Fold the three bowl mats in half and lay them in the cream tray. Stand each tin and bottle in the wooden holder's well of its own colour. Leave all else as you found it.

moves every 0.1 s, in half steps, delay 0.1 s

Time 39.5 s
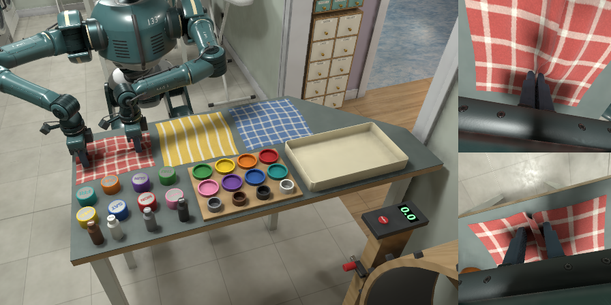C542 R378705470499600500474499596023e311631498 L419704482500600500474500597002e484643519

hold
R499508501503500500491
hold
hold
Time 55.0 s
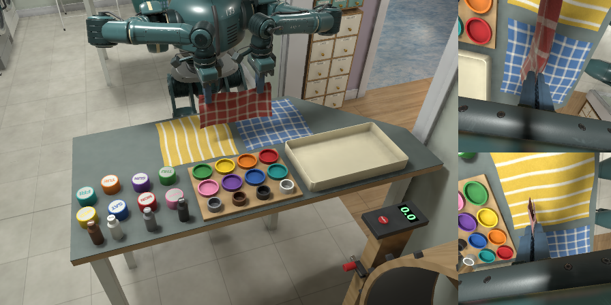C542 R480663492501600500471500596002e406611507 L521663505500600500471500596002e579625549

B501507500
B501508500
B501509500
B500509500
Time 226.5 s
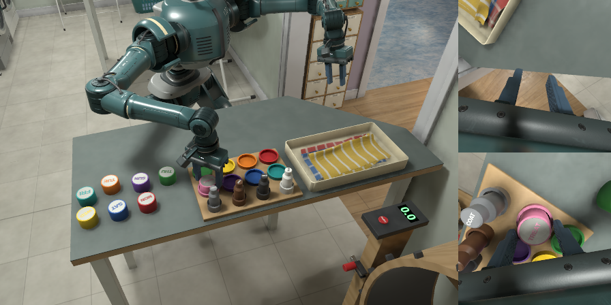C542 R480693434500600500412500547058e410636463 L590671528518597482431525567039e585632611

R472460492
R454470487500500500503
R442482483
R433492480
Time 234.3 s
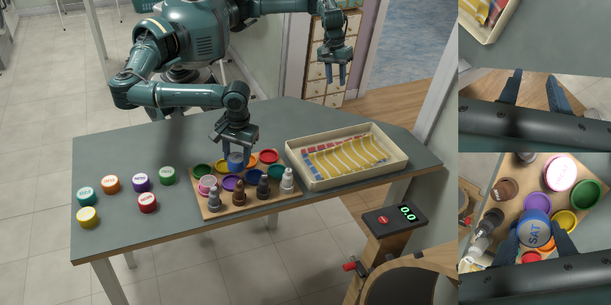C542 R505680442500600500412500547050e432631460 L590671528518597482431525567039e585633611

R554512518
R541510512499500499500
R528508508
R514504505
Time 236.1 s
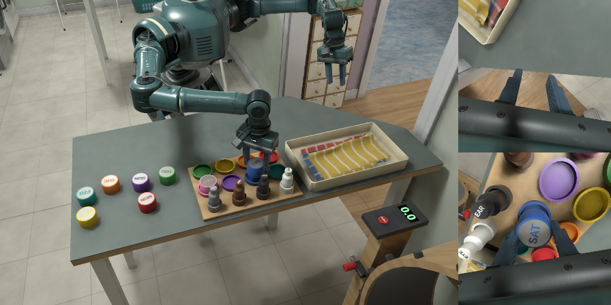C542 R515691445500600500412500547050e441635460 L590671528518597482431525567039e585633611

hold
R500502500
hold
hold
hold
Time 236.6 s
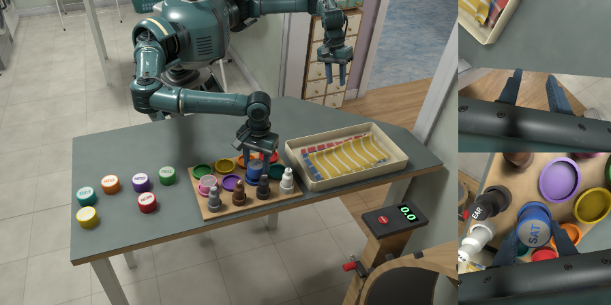C542 R515691445500600500412500547050e441635460 L590671528518597482431525567039e585633611

R501500501
R500504503
R499508501
R500510500
R500510500
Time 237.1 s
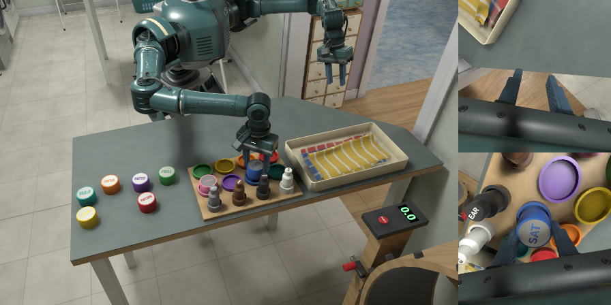C542 R515693445500600500412500547050e441636460 L590671528518597482431525567039e585633611

R500510500
R500510500
R500510500
R500500500
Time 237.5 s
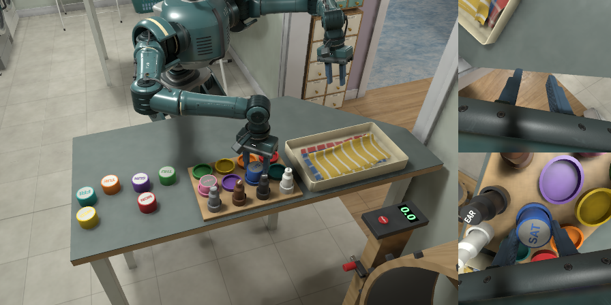C542 R515694445500600499412500547050e441637460 L590671528518597482431525567039e585633611

hold
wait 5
R501500501
R501502501
R501506501
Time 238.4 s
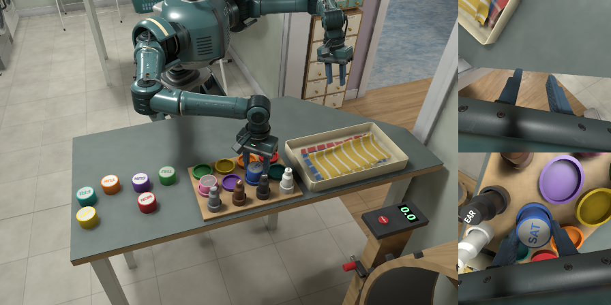C542 R515694445500600500412500547050e441637460 L590671528518597482431525567039e585633611

R501510501
R500500500
R501498501
hold
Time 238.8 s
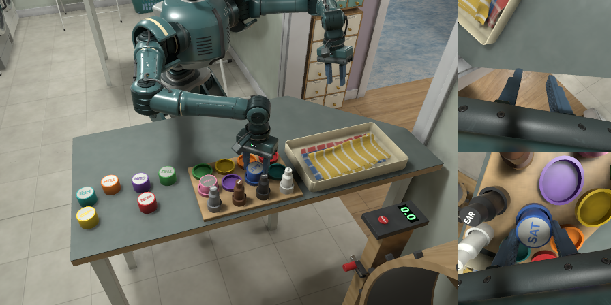C542 R515694445500600500412500547050e441637460 L590671528518597482431525567039e585633611

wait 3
R500496500
R500490500
R500488500
R500490500
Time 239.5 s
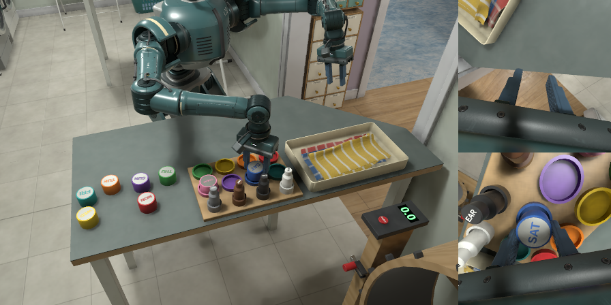C542 R515693445500600500412500547050e441636460 L590671528518597482431525567039e585633611

R500492500499500501500
R500494500497500503500
R500498500494500503500
R499498499494500503500
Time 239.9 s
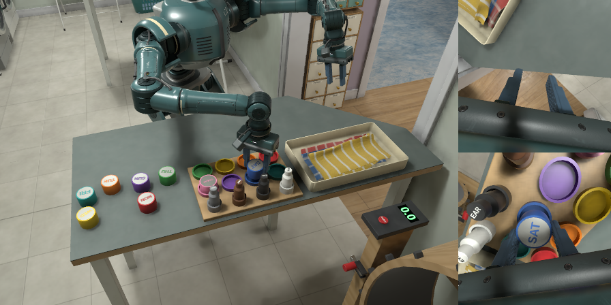C542 R515692445499600498412500547050e442635460 L590671528518597482431525567039e585633611

R499498499493498504500
R499498499493500504500
R499498499494500503500
R499500499496500502500
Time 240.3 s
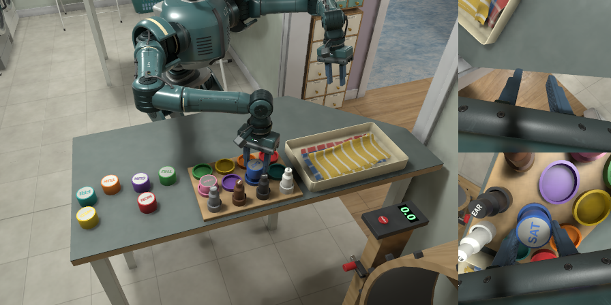C542 R515691445496600493412500547050e443635460 L590671528518597482431525567039e585633611

R500500500
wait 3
R500500500
R500502500
R500504500
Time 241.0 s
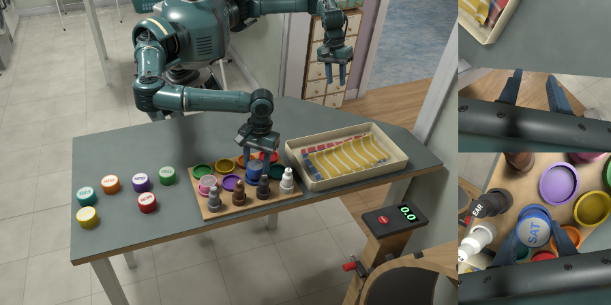C542 R515692445495600492412500547050e443635460 L590671528518597482431525567039e585633611

R500506500
hold
R500504500
R500506500
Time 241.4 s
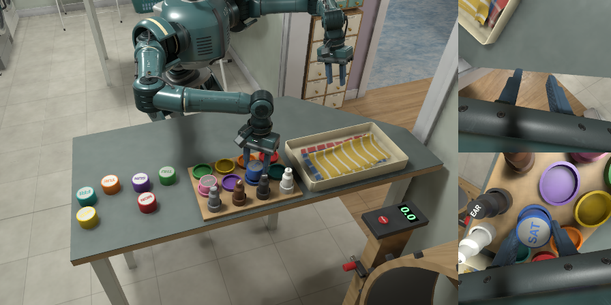C542 R515693445495600492412500547050e443635460 L590671528518597482431525567039e585633611

R500506500
R500506500
R500506500
R500508500
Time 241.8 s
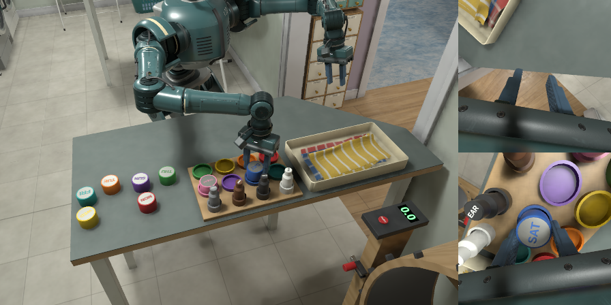C542 R515694445495600492412500547050e443636460 L590671528518597482431525567039e585633611

R500508500
R500506500
R500506500
R500508500
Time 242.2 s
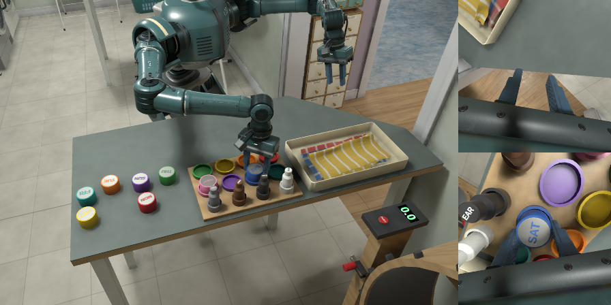C542 R515696445495600492412500547050e443636460 L590671528518597482431525567039e585633611

R500508500
R500508500
R500508500
R500500500
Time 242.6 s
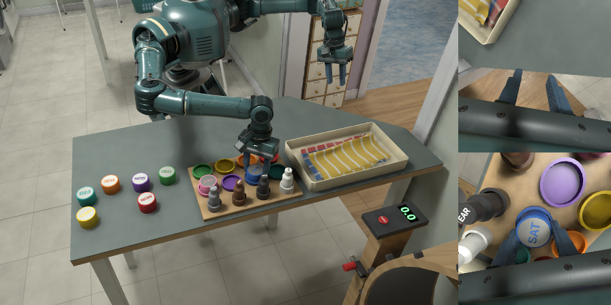C542 R515697445495600492412500547050e443637460 L590671528518597482431525567039e585633611

hold
hold
hold
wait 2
R499500499500500500510
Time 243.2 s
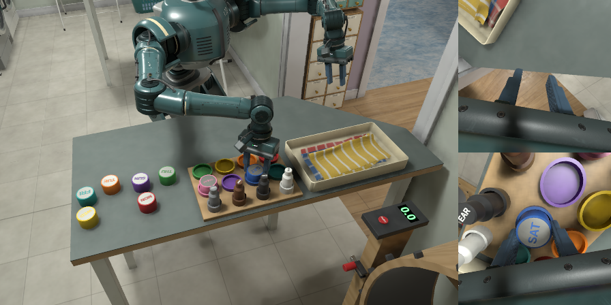C542 R515697445495600492412500547050e443637460 L590671528518597482431525567039e585633611

R499500499500500500508
R500500500
hold
hold
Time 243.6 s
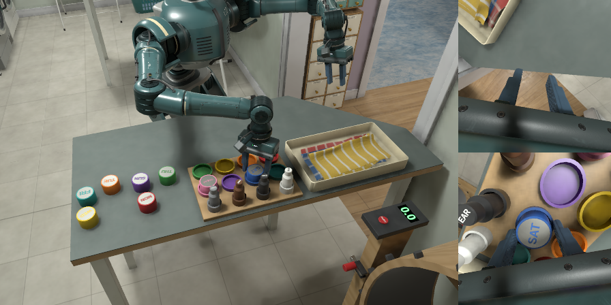C542 R515697445495600492412500547058e443637460 L590671528518597482431525567039e585633611

hold
R501488501
R503474503
R497460503
R486452503
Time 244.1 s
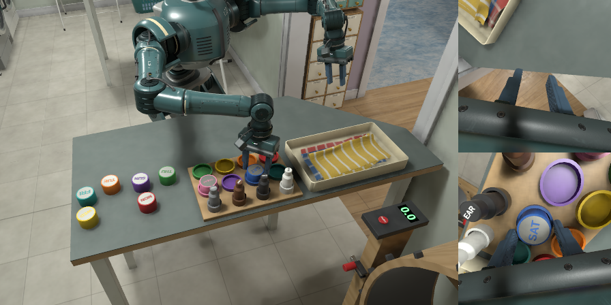C542 R515693445495600492412500547058e443635460 L590671528518597482431525567039e585633611

R465460502
R446472501500500500503
R433484497503500500500
R431492497
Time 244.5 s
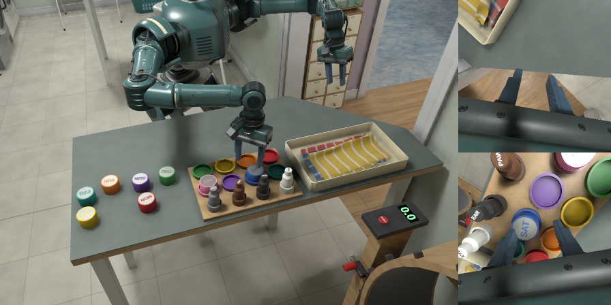C542 R506685445496600492412500547061e432633460 L590671528518597482431525567039e585633611

R425496498503500500500
R422496498
R421498496504500498500
R419500495504500498503
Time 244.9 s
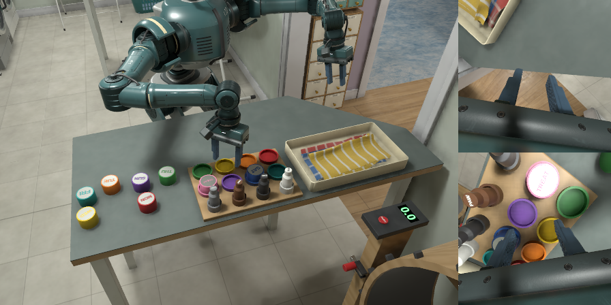C542 R489684445496600493412500547061e415634462 L590671528518597482431525567039e585633611

R419500495
R421500496503500500500
R421500496
R424500496503500500500
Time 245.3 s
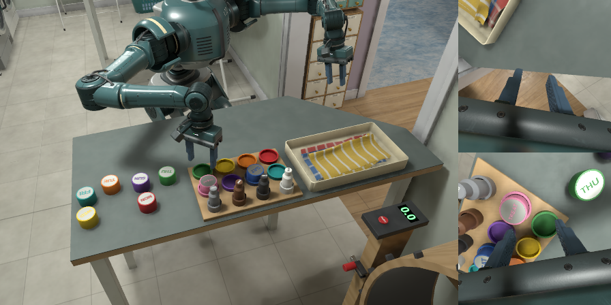C542 R471684444498600496412500547064e398636467 L590671528518597482431525567039e585633611

R425502498504500498500
R424502496
R424502496
R425504498503502500500
